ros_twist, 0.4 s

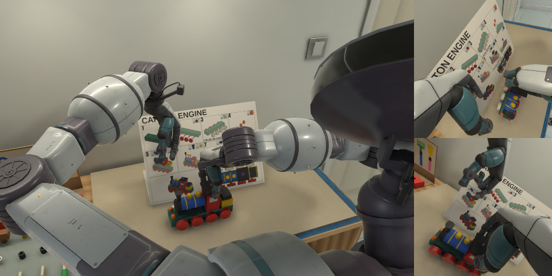R 642 53 133, 1 2 -100, 100 1 1, 54, tips 22 19 153, 34 93 155, 9 94 155. L 735 164 206, -53 21 -82, -66 51 55, 39, tips 21 -17 153, 21 -99 155, 8 -54 93. Base. Camera -66 326 822, 78 -28 -56, -33 -94 2

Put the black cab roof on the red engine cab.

right_twist: {linear: {x: 0.000, y: 0.000, z: -0.010}, angular: {x: 0.00, y: 0.00, z: 0.00}}
right_gripper: {position: 0.039}
right_thumb: {thumb_x: 0.000, thumb_y: 0.000, thumb_z: 0.000}
right_index: {index_x: 0.000, index_y: 0.000, index_z: 0.000}
right_middle: {middle_x: 0.000, middle_y: 0.000, middle_z: 0.000}
left_twist: {linear: {x: 0.000, y: 0.000, z: 0.000}, angular: {x: 0.00, y: 0.00, z: 0.00}}
left_gripper: {position: 0.039}
left_thumb: {thumb_x: 0.000, thumb_y: 0.000, thumb_z: 0.000}
left_index: {index_x: 0.000, index_y: 0.000, index_z: 0.000}
left_middle: {middle_x: 0.000, middle_y: 0.000, middle_z: 0.000}
cmd_vel: {linear: {x: 0.000, y: 0.000}, angular: {z: 0.000}}
